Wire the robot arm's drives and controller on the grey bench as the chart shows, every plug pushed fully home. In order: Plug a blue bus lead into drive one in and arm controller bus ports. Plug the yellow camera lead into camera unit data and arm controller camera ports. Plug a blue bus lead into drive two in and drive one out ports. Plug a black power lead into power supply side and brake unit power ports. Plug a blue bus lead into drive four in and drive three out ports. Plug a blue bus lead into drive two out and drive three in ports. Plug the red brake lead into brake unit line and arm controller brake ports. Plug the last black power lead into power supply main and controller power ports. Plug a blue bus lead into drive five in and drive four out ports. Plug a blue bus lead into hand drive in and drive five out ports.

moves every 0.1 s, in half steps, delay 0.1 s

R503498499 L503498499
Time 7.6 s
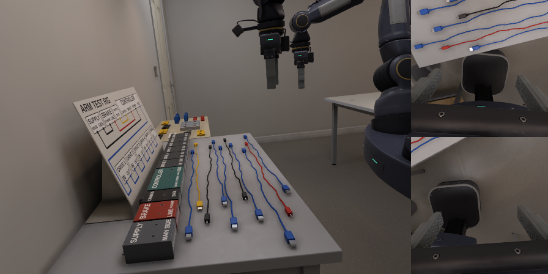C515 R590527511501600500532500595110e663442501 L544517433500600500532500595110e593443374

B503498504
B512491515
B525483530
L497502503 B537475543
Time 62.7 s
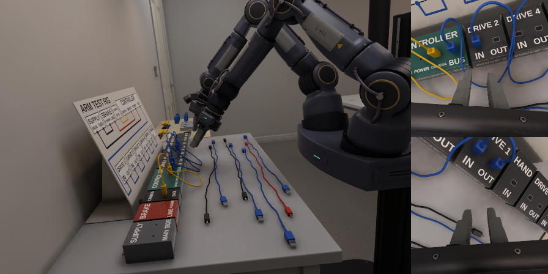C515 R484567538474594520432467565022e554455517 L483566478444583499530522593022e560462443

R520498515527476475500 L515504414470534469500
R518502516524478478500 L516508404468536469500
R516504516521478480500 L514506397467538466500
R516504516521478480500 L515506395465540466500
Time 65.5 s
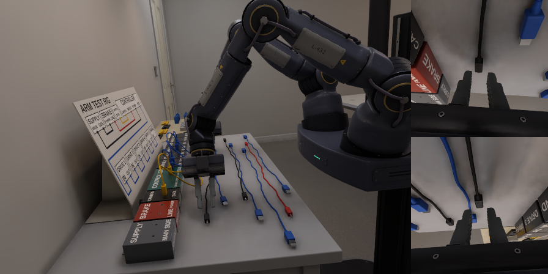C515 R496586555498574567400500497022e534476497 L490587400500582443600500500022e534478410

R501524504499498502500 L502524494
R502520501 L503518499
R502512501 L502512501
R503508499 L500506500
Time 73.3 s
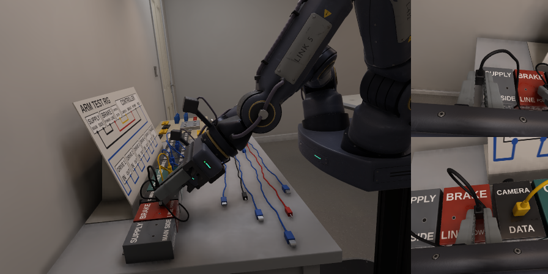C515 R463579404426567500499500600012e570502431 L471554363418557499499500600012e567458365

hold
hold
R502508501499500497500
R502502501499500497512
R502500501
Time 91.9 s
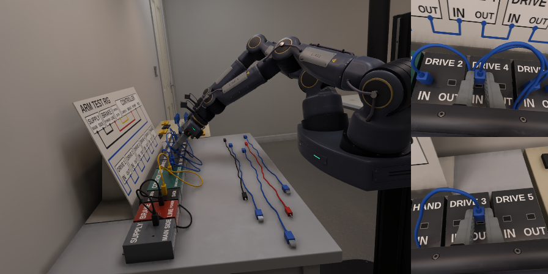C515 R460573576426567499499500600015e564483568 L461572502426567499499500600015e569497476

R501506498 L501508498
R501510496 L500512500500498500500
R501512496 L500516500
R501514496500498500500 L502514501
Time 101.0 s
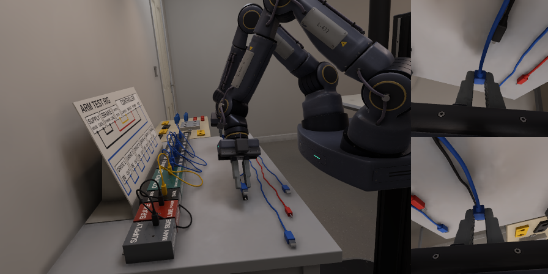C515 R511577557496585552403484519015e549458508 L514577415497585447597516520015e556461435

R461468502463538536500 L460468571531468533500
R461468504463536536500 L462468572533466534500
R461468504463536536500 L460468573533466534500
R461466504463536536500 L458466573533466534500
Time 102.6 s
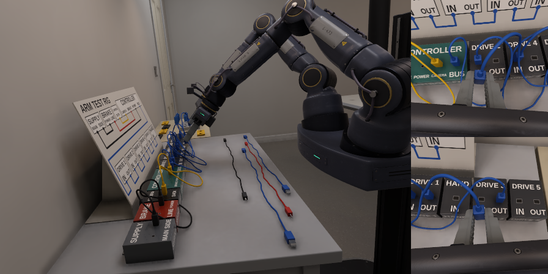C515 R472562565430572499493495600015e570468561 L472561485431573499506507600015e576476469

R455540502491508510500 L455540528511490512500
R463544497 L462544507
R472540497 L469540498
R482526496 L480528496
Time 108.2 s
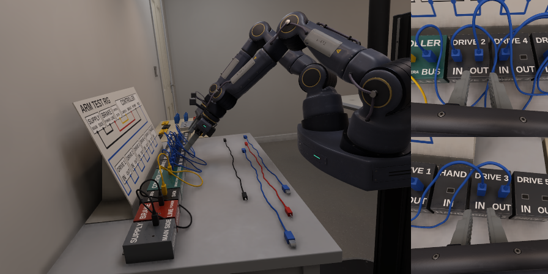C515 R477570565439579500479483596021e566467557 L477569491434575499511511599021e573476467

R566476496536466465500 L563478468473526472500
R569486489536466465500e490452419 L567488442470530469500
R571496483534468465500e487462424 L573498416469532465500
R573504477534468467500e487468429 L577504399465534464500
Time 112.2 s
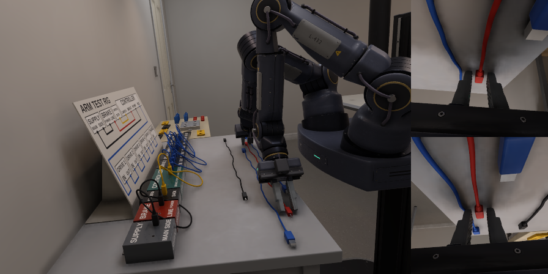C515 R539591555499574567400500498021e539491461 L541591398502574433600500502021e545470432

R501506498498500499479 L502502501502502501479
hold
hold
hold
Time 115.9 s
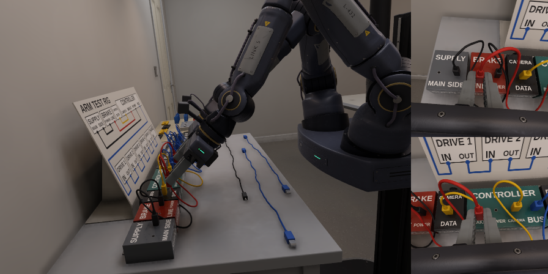C515 R468564436427568499498499600011e572477441 L468564394426568499499500600011e550459410

R470540501 L473540504
R480528504500500500500 L482528503
R489516503 L489516503
R497504501
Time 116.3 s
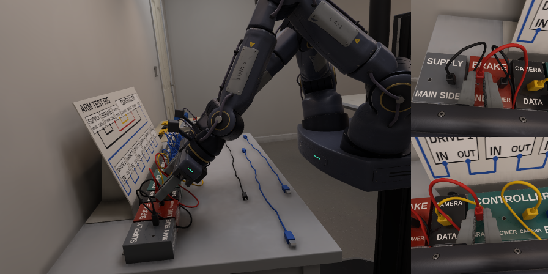C515 R462572435426567498498500600011e566483440 L463571394426567499499500600011e544465412

R501502503
hold
hold
hold
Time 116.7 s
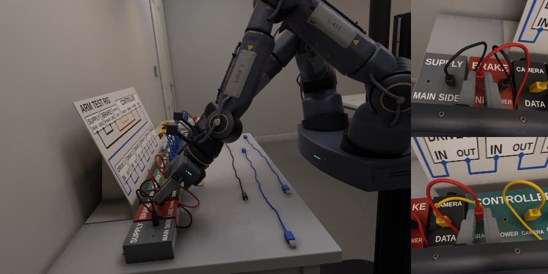C515 R462572435426567498498500600011e566483440 L462572394426567499499500600011e543466412

hold
R501498504 L501498503
L501498504
R503498505
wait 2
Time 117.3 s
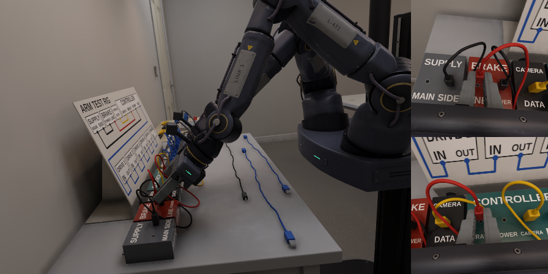C515 R462572436426567498498500600011e566483441 L462572394426567499499500600011e543466412

hold
hold
R502502501 L504502501
R502506501 L504506501
R502512501499502502500 L504512499
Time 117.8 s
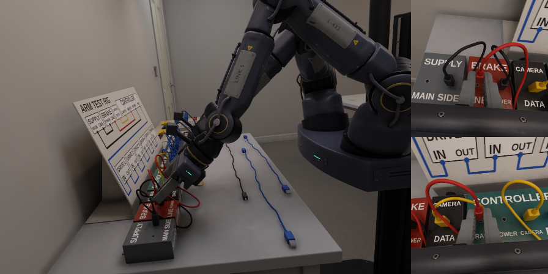C515 R462573435426567498498500600011e566483440 L462573394426567499499500600011e543466412

R500514500 L504514499
R500514500 L504516501
R501512503 L501514503e490510493
R503512503 L501510503
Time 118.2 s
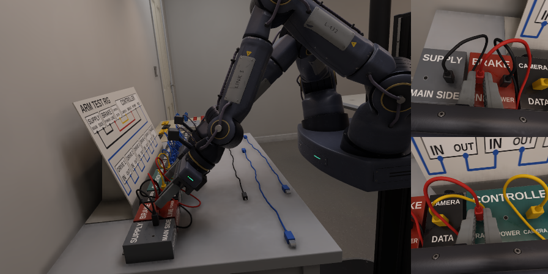C515 R462576435425566499499500600011e566486439 L463576394425566499499500600011e541468413

R504510501501500498500 L504508501
L504508501
hold
hold
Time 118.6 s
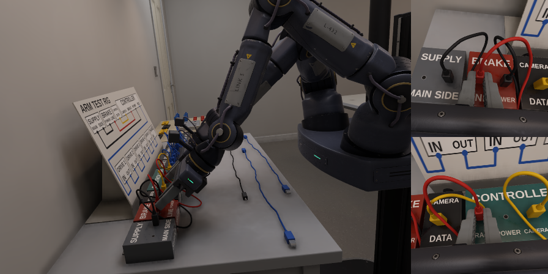C515 R462577435425566499499500600011e566487438 L463577394425566499499500600011e540469412

hold
R504506501 L504504501
R504510501 L504508501
R504516501 L504514501501500496500
R502520501 L502518501
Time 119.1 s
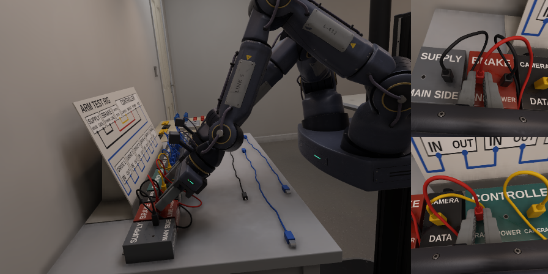C515 R462577435425566499499500600011e566488438 L463577394425566499499500600011e540470412

R502524501499500496500 L502522501
R501526503500500494500 L504524501e491512495
L504520501e495508490
Le496504486
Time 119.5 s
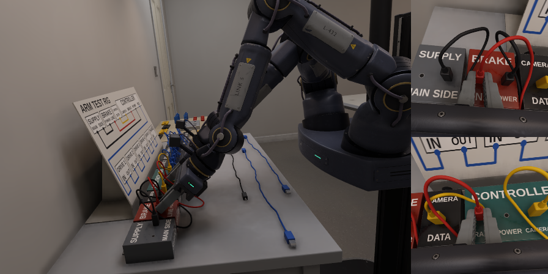C515 R462578435424566499499500600011e565489438 L463578394425566499499499600011e539471411

R502520501 L504518501500500494500
hold
hold
R502510501 L504508501499500496500
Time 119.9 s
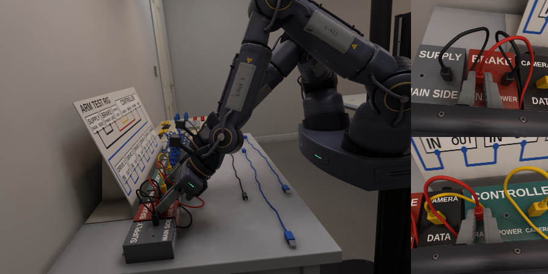C515 R462578435424565499499500600011e565490437 L463578394425566499499499600011e539471410

R504502501501500496512 L504500501499500496512
L504498501
R504500501
R503500503499500497500
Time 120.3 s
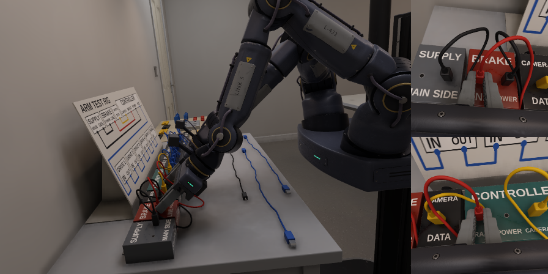C515 R462579435425566500499499600022e566489437 L463578394426567499499500600016e540470410

R501498503 L504498501500500500500
hold
hold
hold
R510494501 L510494503
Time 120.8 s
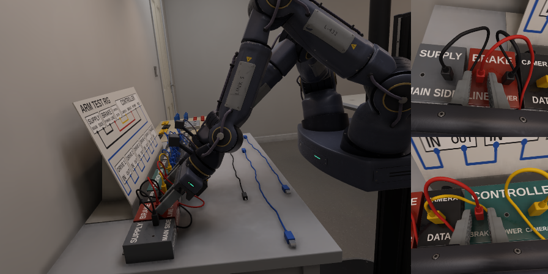C515 R462579435425567500499500600023e565488438 L463578394426567499499500600023e540470410

R520488502 L520488502
R535478503500498500500 L535478503497502497500
R546472502503496497500 L546470502492506493500
R552466500506492494500 L553466505484516484500
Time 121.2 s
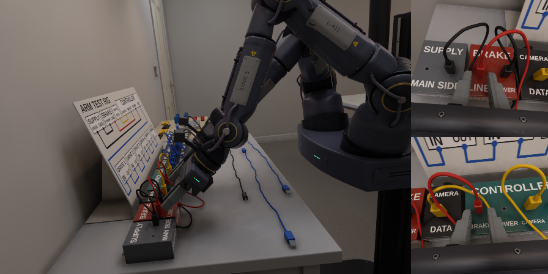C515 R468575435426567499498499600023e570483438 L469575394427569499500502600023e544464410

R554466501512490489500 L556468503476526476500
R554466503515486486500 L556468503470532469500
R553468505518484485500 L556470501467534466500
R550470520518482483500 L554472503465534466500
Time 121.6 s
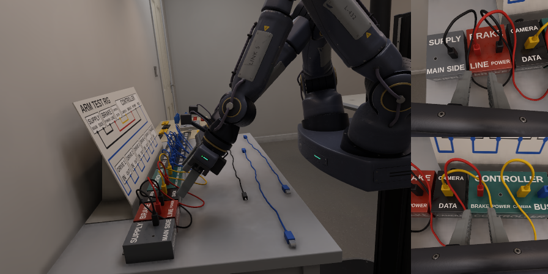C515 R479568436432574499488490599023e576472443 L480569394442582498523519595023e555454402

R547478538519480481500 L548476507467532466500
R538490571522478478500 L543486518472530470500
R536498598527476475500 L538496527475526473500
R533504618528474473500 L536504533476524476500
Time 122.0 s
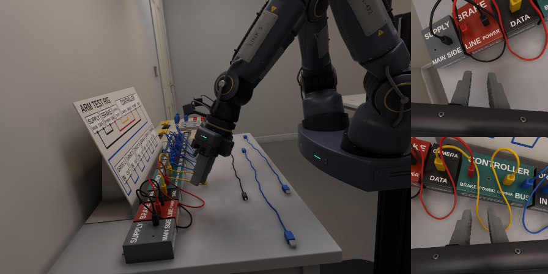C515 R487565448444583502471478593023e573460456 L489566397459591490548530583023e561451394

R534506624528472473500 L533504534478522478500
R532506630528472473500 L531504533478522478500
R532506628529472474500 L531504533478522476500
R532506628529474474500 L532504531478522476500
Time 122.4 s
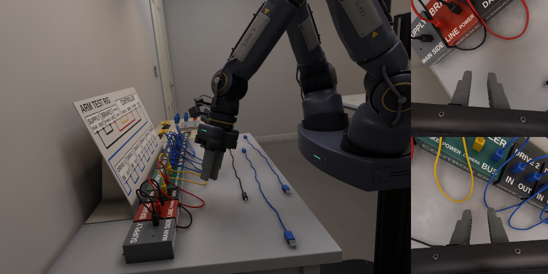C515 R493567474460591510448468579023e566452475 L495567403472594481565533568023e560451398

R532506628529474474500 L532504531478524476500
R532504628528474473500 L532504531478524478500
R532504630528472471500e480496555 L532502531478522478500
R530504627529472474500e482502543 L532504531478522478500
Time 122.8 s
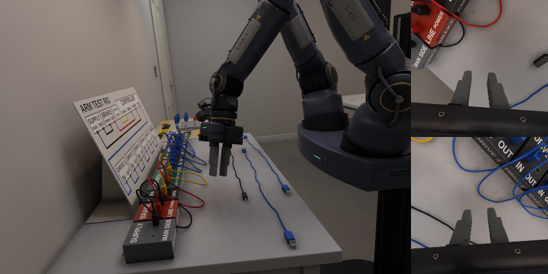C515 R500568500475594522428467560023e562450489 L502567409483594469580531551023e557453404

R531504626529472474500e482504536 L530504531478522478500
R530502627529474474500e482506536 L530502531478522478500
R530502629529474474500 L531500529478522476500
R530502627529474474500 L531502529478522476500
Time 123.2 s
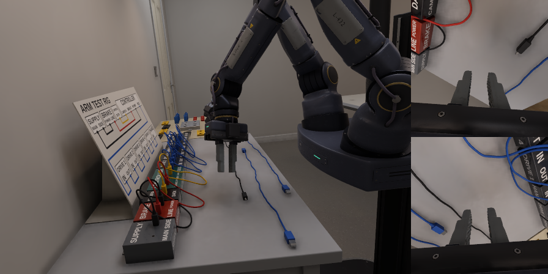C515 R505569526487592537412472538023e559451497 L507568416492590457591524533023e554456412

R530502629529472474500 L531502529478522478500
R528500627529472474500 L531502529480522479500
R529500625529472476500 L529500528480522479500
R529500625529472474500 L529502528478522478500
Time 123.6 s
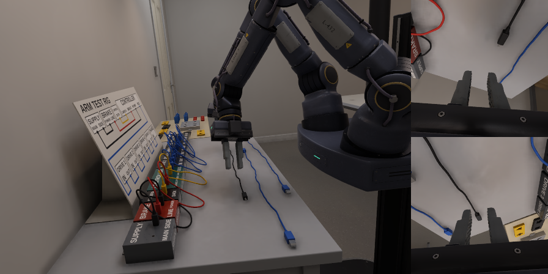C515 R511569553495584553402484515023e553454502 L513568422498583444598513515023e551459420

R527504618527474475500 L527506528480520479500
R521516599523480480500 L522518522483518482500
R517530573517484487500 L518532516487514487500
R509546538509490492500 L510546507494508494500
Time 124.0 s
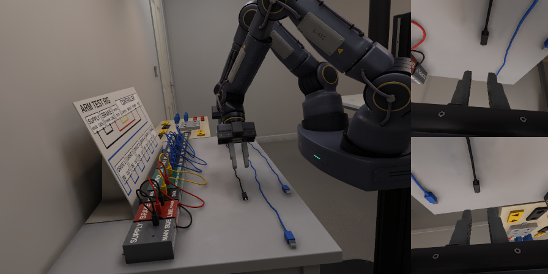C515 R516573574498576565400498498023e544463502 L518572427500575434600501501023e549465429

R506554514505496497500 L505556504497502497500
R502548501 L503550499
R501532498 L503534499
R503516499 L503516499
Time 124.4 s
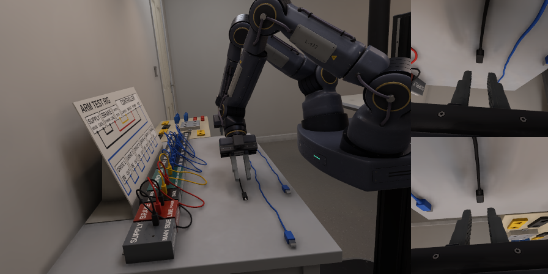C515 R516582576497574567400500496023e536473497 L518582427501574433600500500023e545472434

hold
hold
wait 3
R501498496 L501500496
R502498494
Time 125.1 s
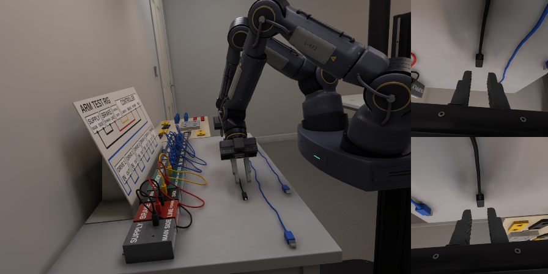C515 R516583576497574567400500496023e535474497 L518583427500574433600500500023e544472434

hold
hold
hold
R501504509500502500500 L503504490
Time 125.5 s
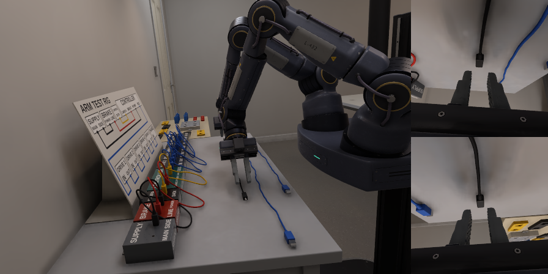C515 R516583575497574567400500496023e535474496 L518583427501574433600500500023e544472434

R499510516 L503512484500498500500
R498518525501502498500 L502522480
R498522525501502498500 L500530481499498502500
R501526517 L502530488
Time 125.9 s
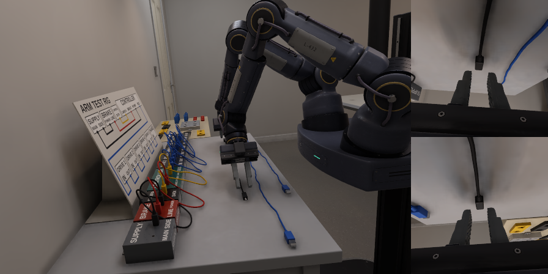C515 R516587580499574567400501498023e532478501 L518587424501574433600500502023e542475434

R500524506500502500500 L502526494
R502518501 L503520499
R503512499 L503514499
R503506499 L502506501
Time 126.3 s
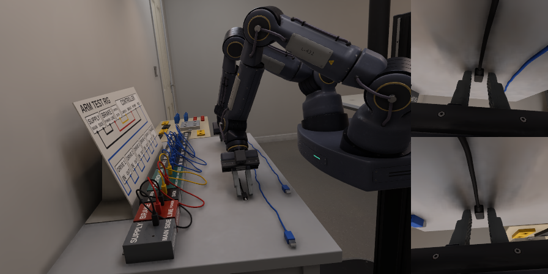C515 R515591581500574567400501499023e530482501 L518591423501574433600500502023e541478435

hold
hold
R503504499498500499477 L501502498502500501477
hold
hold
